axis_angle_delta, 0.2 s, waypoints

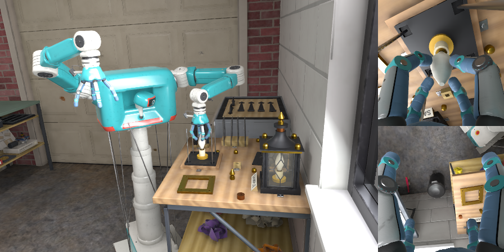R 516 -266 422, 0 0 -100, 0 100 0, 126, tips 0 -73 123, 72 0 123, 0 72 123, -72 0 123. L 361 228 135, 0 0 -100, -97 24 0, 36, tips 0 25 123, 25 0 123, 0 -24 123, -25 0 123. Base. Camera 1648 -391 645, -88 38 -30, 41 91 -6

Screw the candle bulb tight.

right position: 0.0 0.0 0.0; rotation: -0.01 -1.00 0.05 0.1
left position: 0.0 0.0 0.0; rotation: 0.00 0.00 1.00 28.5; gripper: 3.6; thumb: 0.0 -0.1 0.0; index: 0.0 0.0 0.0; middle: 0.0 0.0 0.0; ring: 0.0 0.0 0.0
base: 0.0 0.0 0.0
